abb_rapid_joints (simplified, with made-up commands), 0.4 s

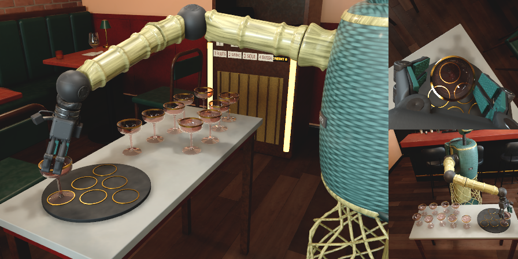R joints 101 23 68 82 88 60 47, 931 -17 134, 34 8 -94, 24 -97 0, 102. Torso joints 602. Base. Camera 464 916 621, 7 -92 -38, -100 -6 -2
MoveAbsJ [101.2,23.1,67.9,81.7,87.6,59.7,47.4], v10, fine, tool0;
g_MoveTo 102.3;
Set_torso [602.0];
Set_base [0.0,0.0,0.0];

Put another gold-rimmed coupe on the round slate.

MoveAbsJ [103.8,27.3,67.8,85.9,88.3,60.7,46.7], v150, fine, tool0;
g_MoveTo 107.3;
